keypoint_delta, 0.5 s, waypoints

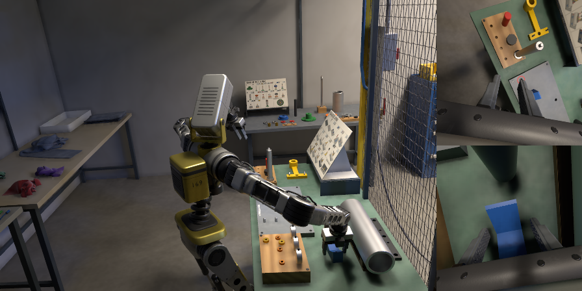R 388 970 1231, -1 97 26, 100 0 3, 72. L 71 676 1899, 36 91 18, 75 -17 -64, 32. Base. Camera 1775, -3 35 94, 100 10 0

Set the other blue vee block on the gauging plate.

R500496500545500501455500499 L500500500
